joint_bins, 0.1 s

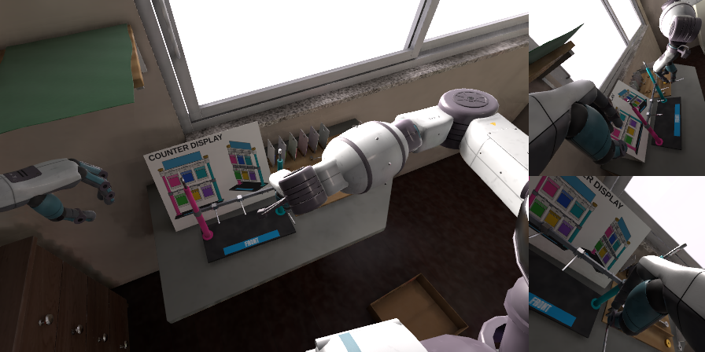R joints 113 12 -94 120 48 -102 97, 566 157 190, 2 -13 -99, 100 9 1, 0, tips 22 42 154, 24 70 156, 9 55 80. L joints 119 104 -74 105 128 -71 -45, 508 584 419, 15 -14 -98, -69 70 -20, 24, tips 21 -35 153, 30 -80 155, 6 -80 155. Torso joints 429. Base. Camera 132 279 865, 63 -9 -77, -21 -98 -5

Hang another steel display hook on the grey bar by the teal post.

129 125 129 117 129 133 121 0 128 128 128 128 128 128 128 128 128 128 128 128 128 128 128 128 53 128 128 128 128 128 128 128 128 128 128 128 128 128
